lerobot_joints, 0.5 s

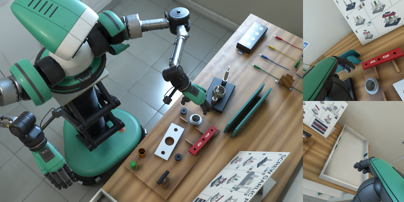R joints 9 116 29 114 105 -72 36, 457 -299 1168, 0 0 -100, 100 0 0, 96, tips 15 -12 123, 21 106 124, 4 106 125, -13 107 122, -28 104 102. L joints 108 60 -85 112 61 -95 71, 534 268 1028, -4 10 -99, -91 -42 0, 85, tips 15 3 124, 24 -96 125, 6 -97 125, -10 -40 66, -21 -39 60. Torso joints 220. Base. Camera 935 -289 2223, -39 32 -86, 65 76 -2
{"right_j1.pos": 8.6, "right_j2.pos": 115.9, "right_j3.pos": 29.1, "right_j4.pos": 114.4, "right_j5.pos": 104.7, "right_j6.pos": -72.1, "right_j7.pos": 36.5, "right_grip.pos": 100, "right_thumb_x.pos": 15.0, "right_thumb_y.pos": -12.0, "right_thumb_z.pos": 123.1, "right_index_x.pos": 21.1, "right_index_y.pos": 105.6, "right_index_z.pos": 124.2, "right_middle_x.pos": 4.0, "right_middle_y.pos": 106.3, "right_middle_z.pos": 125.3, "right_ring_x.pos": -12.5, "right_ring_y.pos": 106.7, "right_ring_z.pos": 121.6, "right_little_x.pos": -28.1, "right_little_y.pos": 104.4, "right_little_z.pos": 102.2, "left_j1.pos": 107.5, "left_j2.pos": 59.7, "left_j3.pos": -85.4, "left_j4.pos": 111.9, "left_j5.pos": 61.1, "left_j6.pos": -95.2, "left_j7.pos": 71.0, "left_grip.pos": 88, "left_thumb_x.pos": 14.6, "left_thumb_y.pos": 3.3, "left_thumb_z.pos": 124.2, "left_index_x.pos": 23.7, "left_index_y.pos": -96.5, "left_index_z.pos": 125.4, "left_middle_x.pos": 6.5, "left_middle_y.pos": -96.5, "left_middle_z.pos": 125.5, "left_ring_x.pos": -9.8, "left_ring_y.pos": -40.4, "left_ring_z.pos": 66.1, "left_little_x.pos": -21.1, "left_little_y.pos": -38.8, "left_little_z.pos": 59.8, "t1.pos": 219.6, "forward.pos": 0.0, "left.pos": 0.0, "turn_left.pos": 0.0}

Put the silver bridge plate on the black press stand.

{"right_j1.pos": 8.5, "right_j2.pos": 115.8, "right_j3.pos": 29.0, "right_j4.pos": 114.5, "right_j5.pos": 104.6, "right_j6.pos": -72.0, "right_j7.pos": 36.5, "right_grip.pos": 100, "right_thumb_x.pos": 14.9, "right_thumb_y.pos": -12.0, "right_thumb_z.pos": 123.1, "right_index_x.pos": 21.1, "right_index_y.pos": 105.6, "right_index_z.pos": 124.3, "right_middle_x.pos": 3.9, "right_middle_y.pos": 106.3, "right_middle_z.pos": 125.3, "right_ring_x.pos": -12.6, "right_ring_y.pos": 106.7, "right_ring_z.pos": 121.6, "right_little_x.pos": -28.2, "right_little_y.pos": 104.3, "right_little_z.pos": 102.2, "left_j1.pos": 104.0, "left_j2.pos": 41.9, "left_j3.pos": -87.4, "left_j4.pos": 107.4, "left_j5.pos": 58.2, "left_j6.pos": -95.9, "left_j7.pos": 82.3, "left_grip.pos": 88, "left_thumb_x.pos": 15.2, "left_thumb_y.pos": 3.1, "left_thumb_z.pos": 124.2, "left_index_x.pos": 23.7, "left_index_y.pos": -96.6, "left_index_z.pos": 125.3, "left_middle_x.pos": 6.5, "left_middle_y.pos": -96.7, "left_middle_z.pos": 125.5, "left_ring_x.pos": -9.9, "left_ring_y.pos": -40.5, "left_ring_z.pos": 65.4, "left_little_x.pos": -20.8, "left_little_y.pos": -38.7, "left_little_z.pos": 59.8, "t1.pos": 220.4, "forward.pos": 0.0, "left.pos": 0.0, "turn_left.pos": 0.0}
